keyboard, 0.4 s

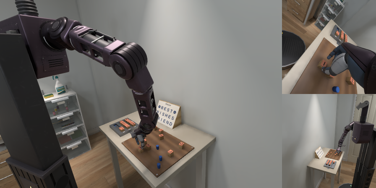R -56 451 590, 0 100 0, -50 0 87, 17, tips 13 19 104, 13 60 105, 5 36 62, -8 34 55, -18 33 50. Base. Camera 491, -4 30 95, 99 11 0

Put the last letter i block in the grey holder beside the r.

> a1 f13 x9 thumb 0 5 0 index 0 -6 0
